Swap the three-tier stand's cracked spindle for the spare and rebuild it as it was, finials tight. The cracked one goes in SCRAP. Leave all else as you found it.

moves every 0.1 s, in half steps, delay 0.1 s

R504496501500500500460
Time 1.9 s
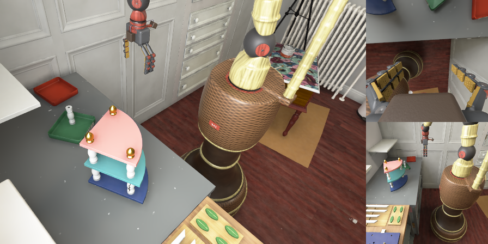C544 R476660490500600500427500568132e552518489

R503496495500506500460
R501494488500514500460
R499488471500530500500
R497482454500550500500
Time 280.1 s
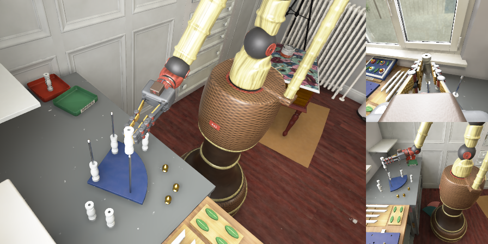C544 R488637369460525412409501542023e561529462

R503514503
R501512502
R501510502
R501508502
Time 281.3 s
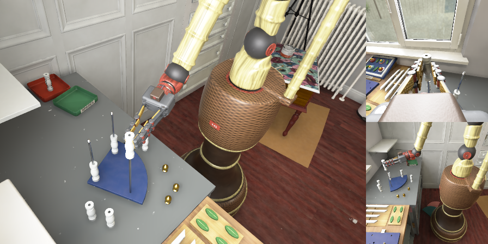C544 R489643369460525412409502542023e558533459

R500552502
R501560502
R501560502
R501562502
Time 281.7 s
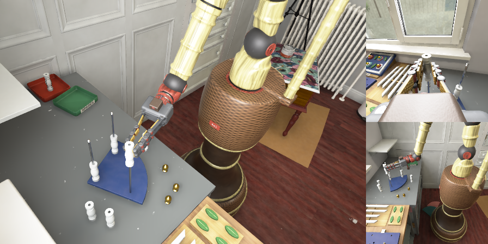C544 R488654369460525412409502542023e552540455

R501560502
R501560502
R501560502
R501562502
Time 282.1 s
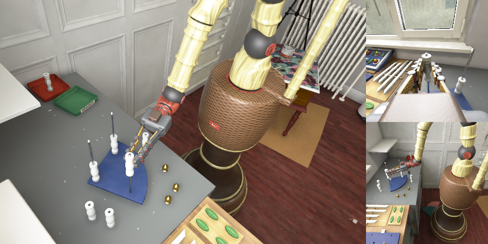C544 R488667369460524412409502542023e545549451

R501562502
R501560502
R501560504500500500500
R501560502
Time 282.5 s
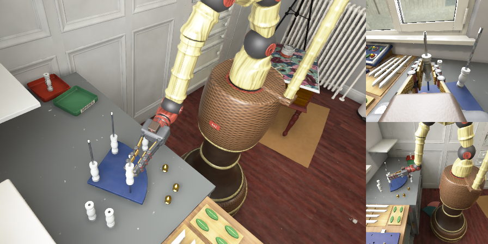C544 R489678369460524412409502542023e539560447

R501558502
R501556502500500500500
R501548502
R501532502
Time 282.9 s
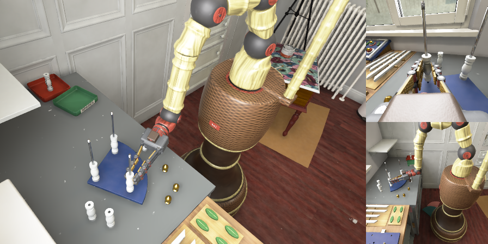C544 R488692369460524412409502542023e534571443

R501518502
hold
hold
hold
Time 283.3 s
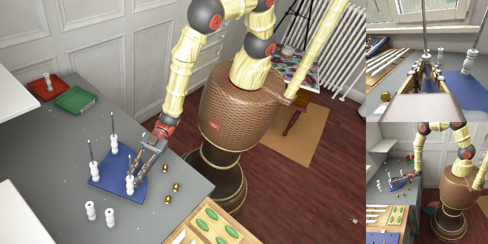C544 R489696369460524412409502542023e533576442

R502498500500500500523
hold
hold
R500498502
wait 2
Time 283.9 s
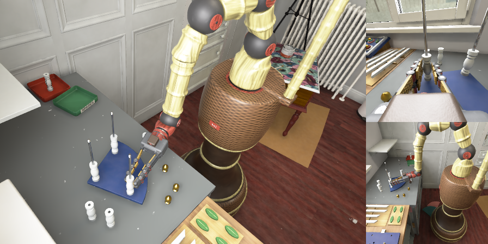C544 R489696369460524412409502542029e533576442

hold
hold
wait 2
R506492510
R509486521
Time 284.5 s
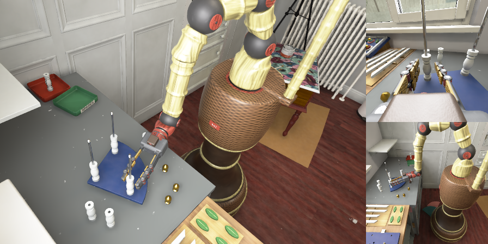C544 R488696369460524412409502542046e533576442

R514476543500504498500
R516468561503510497500
R505466581508524492500
R490468592511538488500
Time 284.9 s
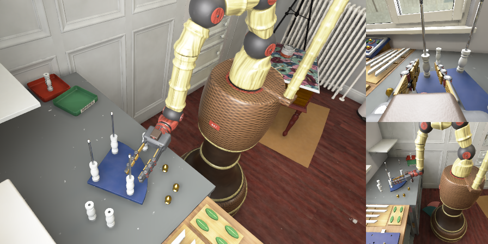C544 R491692376457526413411503545046e534571446

R478472600512548482500
R473476605513552479500
R469476606514552477500
R464478607514550477500
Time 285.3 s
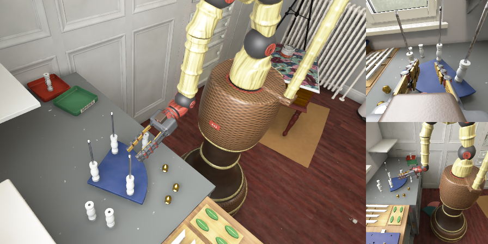C544 R488687396438538431427507569046e542557452

R457484609512546474500
R449486609511540472500
R443490608509534471500
R440492605509532471500
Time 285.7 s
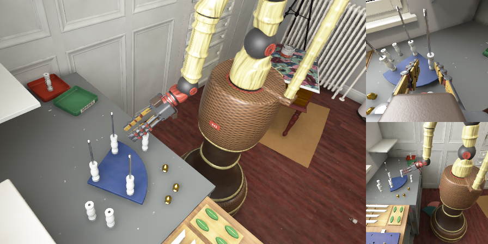C544 R479684417429555455453510588046e547544459

R438496604509532469500
R438496602509532469500
R438496602507532469500
R437496600505532470500
